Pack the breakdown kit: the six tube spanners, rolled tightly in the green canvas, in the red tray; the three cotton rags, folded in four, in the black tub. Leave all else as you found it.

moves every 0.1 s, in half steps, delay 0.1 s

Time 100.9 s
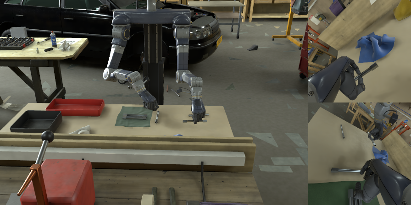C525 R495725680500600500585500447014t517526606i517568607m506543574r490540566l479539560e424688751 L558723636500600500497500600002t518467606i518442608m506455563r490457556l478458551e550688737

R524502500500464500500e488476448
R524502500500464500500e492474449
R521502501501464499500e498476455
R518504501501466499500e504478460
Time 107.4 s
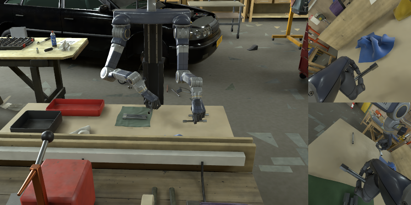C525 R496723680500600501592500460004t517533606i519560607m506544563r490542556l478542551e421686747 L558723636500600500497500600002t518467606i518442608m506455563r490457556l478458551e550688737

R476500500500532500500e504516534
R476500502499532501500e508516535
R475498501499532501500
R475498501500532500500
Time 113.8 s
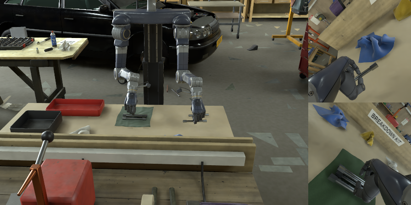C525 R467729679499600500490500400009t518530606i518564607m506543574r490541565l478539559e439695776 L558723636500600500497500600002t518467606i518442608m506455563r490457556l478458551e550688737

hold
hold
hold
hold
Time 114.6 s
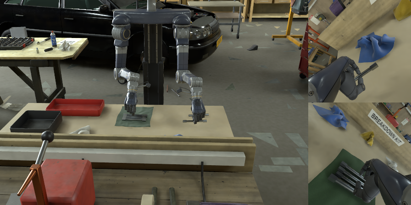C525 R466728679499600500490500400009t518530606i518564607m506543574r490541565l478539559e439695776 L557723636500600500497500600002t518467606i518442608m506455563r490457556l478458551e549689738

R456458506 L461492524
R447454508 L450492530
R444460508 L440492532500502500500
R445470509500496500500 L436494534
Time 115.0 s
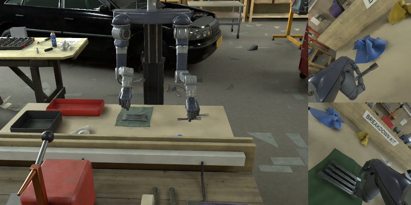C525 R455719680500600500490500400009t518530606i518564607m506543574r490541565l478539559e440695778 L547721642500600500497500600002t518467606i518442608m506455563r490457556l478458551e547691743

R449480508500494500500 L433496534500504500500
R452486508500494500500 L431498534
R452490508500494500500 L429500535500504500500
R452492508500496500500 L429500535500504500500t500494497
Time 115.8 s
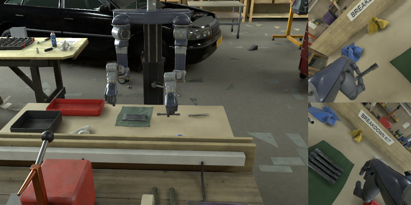C525 R433714682500600500499500400009t518530606i518564607m506543574r490541565l478539559e442695778 L517721657500600500502500600002t518466606i518442608m506455563r490457556l478458551e544693753

R452492508500494500500 L431498534500504500500
R452492508500496500500 L431498534500504500500
R452494508500494500500 L431498534
R452492508500494500500e473498491 L429500535500504500500
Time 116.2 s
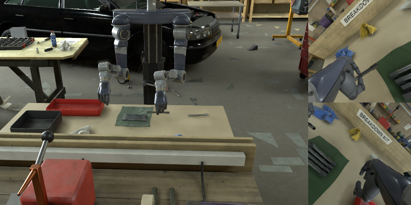C525 R423713683500600500503500400009t518530606i518564607m506543574r490541565l478539559e439695776 L501721664500600500505500600002t518466606i518442608m506455563r490457556l478458551e543693754

R452492508500494500500e469496493 L431498534
R452492508500494500500 L431498534501504501500
R455492507500496500500 L432498535501504501500
R456492506500496500500 L432500535499504501500
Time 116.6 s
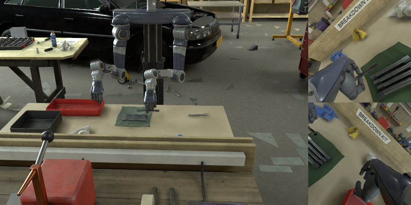C525 R412711685500600500507500400009t518530606i518564607m506543574r490541565l478539559e433694774 L486721671500600500508500600002t518466606i518442608m506455563r490457556l478458551e540693752

R456492506500494500500 L433506534499504501500
R458494507500494500500 L436518531
R466496507 L447532525500502500500
R476496505 L463542520
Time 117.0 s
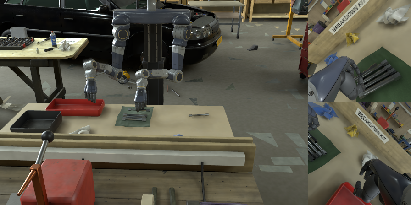C525 R403710686501600500511500401009t518530606i518564607m506543574r490541565l478539559e428693773 L472725677500600500510500600002t518466606i518442608m506455563r490457556l478458551e536692750

R487496502 L478536515
R493498502 L489524509
L495512506
hold
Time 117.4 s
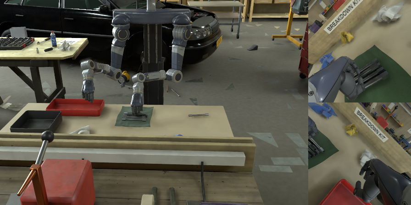C525 R401710686501600500511500401009t518530606i518564607m506543574r490541565l478539559e427693772 L468732679500600500510500600002t518466606i518442608m506455563r490457556l478458551e535692750

L501500501
hold
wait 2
R504496501 L504498501
hold
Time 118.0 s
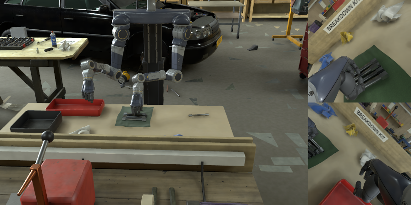C525 R401710686501600500511500401009t518530606i518564607m506543574r490541565l478539559e427693772 L468732679500600500510500600002t518466606i518442608m506455563r490457556l478458551e535692751

R504498501 L504498501
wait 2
L501498501
hold
L501500501
L501502501
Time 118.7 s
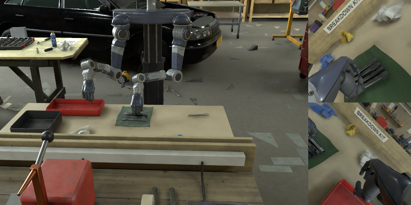C525 R401710686501600500511500401009t518530606i518564607m506543574r490541565l478539559e427693772 L468732679500600500510500600002t518466606i518442608m506455563r490457556l478458551e536692751

L501504501
L500504500
L500506500
L501504501
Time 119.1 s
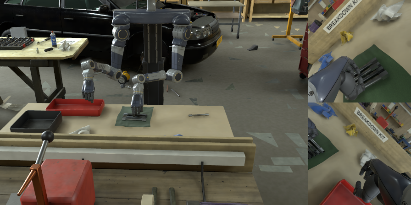C525 R401710686501600500511500401009t518530606i518564607m506543574r490541565l478539559e427693772 L468733679500600500510500600002t518466606i518442608m506455563r490457556l478458551e535692750

L501504501
L501504501
L501504501
L501504501
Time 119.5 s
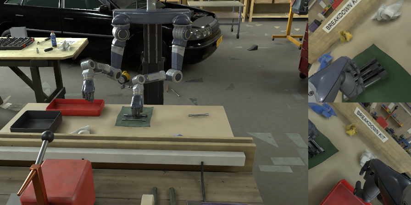C525 R401710686501600500511500401009t518530606i518564607m506543574r490541565l478539559e427693772 L468734679500600500510500600002t518466606i518442608m506455563r490457556l478458551e536692751

hold
hold
hold
L501500501t500497499i500503499
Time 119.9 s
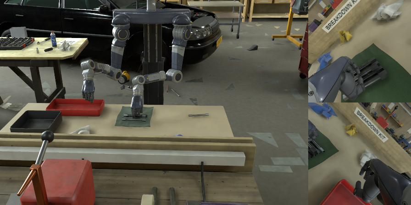C525 R401710686501600500511500401009t518530606i518564607m506543574r490541565l478539559e427693772 L468735679500600500510500600002t518466606i518442608m506455563r490457556l478458551e536692751

Lt499500500i500501500
Lt500502500i500498500
Lt500503501i499497500
Lt500503500i499497500
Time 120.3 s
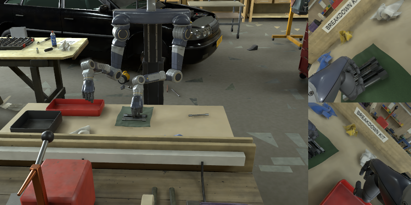C525 R401710686501600500511500401009t518530606i518564607m506543574r490541565l478539559e427693772 L468735679500600500510500600004t518468607i518441608m506455563r490457556l478458551e535692750

Li500498500
Li500498500
Lt501502500
hold
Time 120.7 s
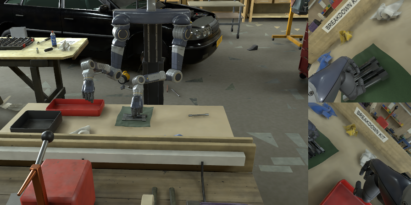C525 R401710686501600500511500401009t518530606i518564607m506543574r490541565l478539559e427693772 L468735679500600500510500600008t518470606i518438608m506455563r490457556l478458551e535692750

hold
Lt500501500
hold
Li500501500
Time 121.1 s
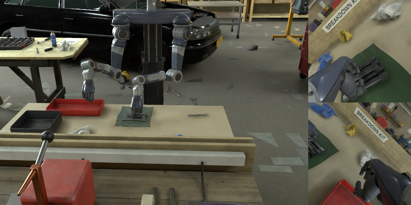C525 R401710686501600500511500401009t518530606i518564607m506543574r490541565l478539559e427693772 L468735679500600500510500600009t518471606i518438608m506455563r490457556l478458551e535692750

L501494501
L501484501
L501476501t500498500i500499500m500501503r500501502l500501501
L501476501m500500506r500500504l500502504
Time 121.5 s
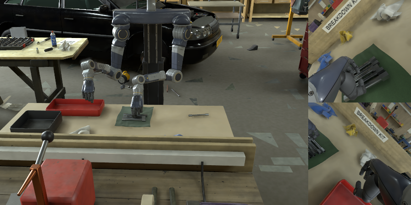C525 R401710686501600500511500401009t518530606i518564607m506543574r490541565l478539559e427693772 L468732679500600500510500600009t518471606i518438608m506456564r490457557l478459552e535691750

L501482501m500501507r500501504l500501503
Lm500500506l501501506
Lm500500505r500503504l501501504
L501498501r500502504l501501504
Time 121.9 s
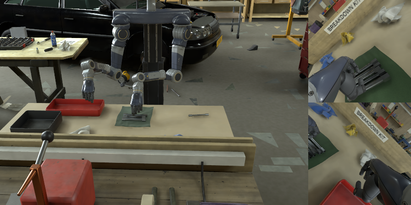C525 R401710686501600500511500401009t518530606i518564607m506543574r490541565l478539559e427693772 L468730679500600500510500600007t518469606i518437608m506456571r490458561l478460557e535691750

Lr500501504
L510490504t499503500i499496500m500500501
L524476503r500500502
L545466504
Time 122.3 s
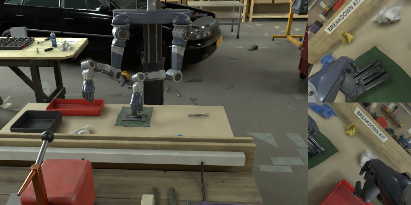C525 R401710686501600500511500401009t518530606i518564607m506543574r490541565l478539559e427693772 L469729679500600500510500600010t518471606i518435608m506456574r490460565l479461559e536692751

L565466506500498500500
L578474507500496500500
L584486507501496499500
L585494505501494499500
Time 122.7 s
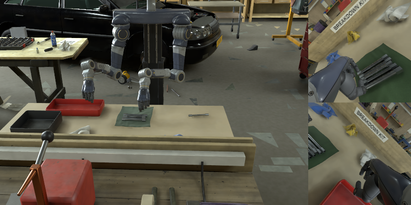C525 R401710686501600500511500401009t518530606i518564607m506543574r490541565l478539559e427693772 L483722680500600500508500600012t517472606i517433608m506456574r490460566l479461560e543694758

L585498505500494500500
L587500506500494500500
L585500508
L585500508499496499500
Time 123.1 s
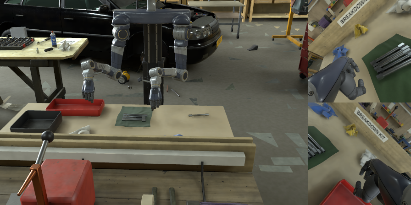C525 R401710686501600500511500401009t518530606i518564607m506543574r490541565l478539559e427693772 L502722681500600500504500600012t517472606i517433608m506456574r490460566l479461560e549695768

L587498506499494499500
L587498506500494500500
L587500506500494500500
L585500508500494500500
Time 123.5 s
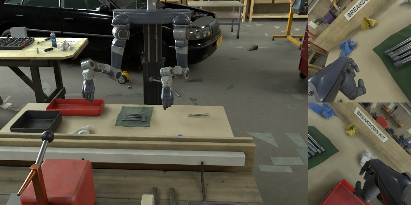C525 R401710686501600500511500401009t518530606i518564607m506543574r490541565l478539559e427693772 L521722682500600500500500600012t517472606i517433608m506456574r490460566l479461560e552694778

L585500508500494500500
L587500506500494500500
L585498505500494500500
L585500508
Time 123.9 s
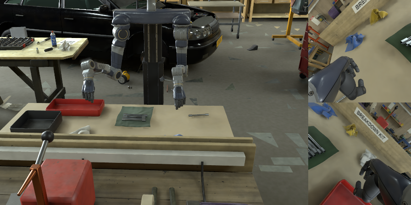C525 R401710686501600500511500401009t518530606i518564607m506543574r490541565l478539559e427693772 L539722683500600500496500600012t517472606i517433608m506456574r490460566l479461560e551693783

L585500508500496500500
L584500507499494499500
L584504507499494499500
L578516507500494500500
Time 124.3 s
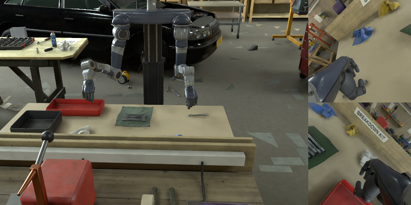C525 R401710686500600500511500401009t518530606i518564607m506543574r490541565l478539559e427693772 L558722684500600500492500600012t517472606i517433608m506456574r490460566l479461560e548693784

L565532506500494500500
L548538504501494499500
L530532503
L516518504
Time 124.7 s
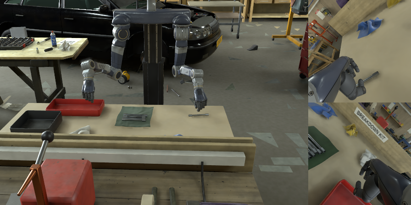C525 R401710686500600500511500401009t518530606i518564607m506543574r490541565l478539559e427693772 L571730685500600500488500599012t517472606i517433608m506456574r490460566l479461560e547693783

L504508504
hold
hold
hold
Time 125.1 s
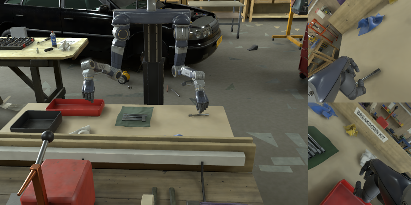C525 R401710686500600500511500401009t518530606i518564607m506543574r490541565l478539559e427693772 L572731685500600500488500599012t517472606i517433608m506456574r490460566l479461560e547693783

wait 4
L499504501
L500510503
L502514504
L500516506499502501500
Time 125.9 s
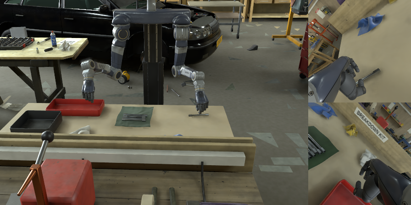C525 R401710686500600500511500401009t518530606i518564607m506543574r490541565l478539559e427693772 L571732685500600500488500599012t517472606i517433608m506456574r490460566l479461560e547693784

L500516506
L503516506500502500500
L502516504500502500500
L502514504
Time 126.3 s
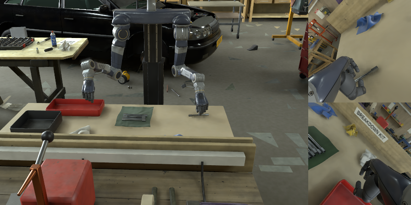C525 R401710686500600500511500401009t518530606i518564607m506543574r490541565l478539559e427693772 L572736686500600500489500599012t517472606i517433608m506456574r490460566l479461560e547693785

L502510504499502501500
L500506503
L500504503
hold
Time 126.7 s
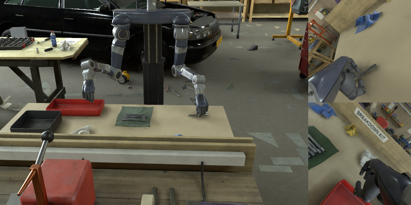C525 R401710686500600500511500401009t518530606i518564607m506543574r490541565l478539559e427693772 L572738686499600500490500600012t517472606i517433608m506456574r490460566l479461560e547693786

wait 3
L500500500
L500502500
hold
L500502503
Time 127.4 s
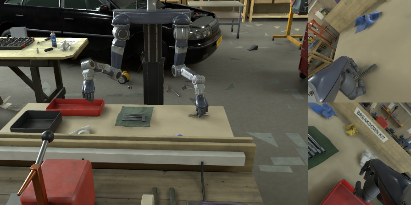C525 R401710686500600500511500401009t518530606i518564607m506543574r490541565l478539559e427693772 L572739686499600500490500600012t517472606i517433608m506456574r490460566l479461560e547693786

L500504503
hold
L501502501
L501504501
hold
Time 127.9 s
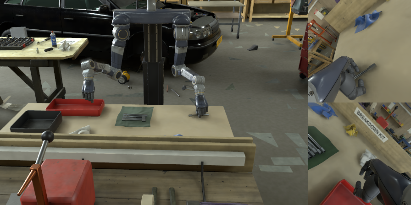C525 R401710686500600500511500401009t518530606i518564607m506543574r490541565l478539559e427693772 L572739686499600499490501600012t517472606i517434607m506456574r490460566l479461560e547693786

R501498501
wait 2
Lt500495501i500504501
L500502503
Lt500496500i500504500
Li500505500
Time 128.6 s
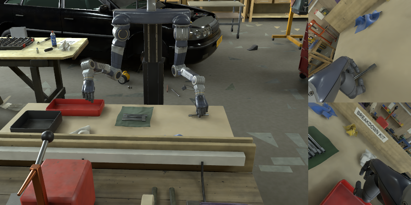C525 R401710686500600500511500401009t518530606i518564607m506543574r490541565l478539559e427693772 L571739686499600499490501600006t517468607i518437608m506456574r490460566l479461560e547693786

Lt500499500
Lt500498500i500504500
Lt500497500i500504500
Lt500501500i500501500
Lt501499499i501502499m500500499r500500499l500500499
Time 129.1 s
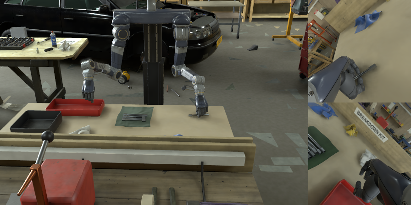C525 R401710686500600500511500401009t518530606i518564607m506543574r490541565l478539559e427693772 L571739686499600499490501600002t517466607i518441608m506456574r490460566l479461560e547693786

L502502504t501497498i501504498m500500497r500500497l500500497
Lt501496498l501500497
L501500501t500495498i500505498m500500497r500500497
Lm500500497r500500497l501499497
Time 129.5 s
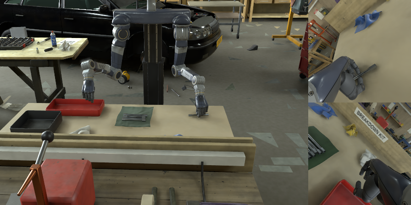C525 R401710686500600500511500401009t518530606i518564607m506543574r490541565l478539559e427693772 L572739686499600500490500600001t518466606i519442607m507456571r490460563l479461557e547693786

Lm500500497
Lm500500497r500500497l500500498
L501492501m500500497r500500497l500500498
L500474503
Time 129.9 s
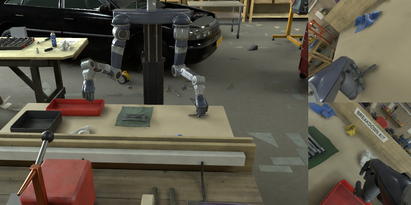C525 R401710686500600500511500401009t518530606i518564607m506543574r490541565l478539559e427693772 L572739686499600500490500600001t517465606i519443607m507456567r490460559l479460554e547693786

L494456503m500500497r500499498l500499498
L485442502
L470440500
L457448496t501495498i501505498m500499498r499499499l500499499
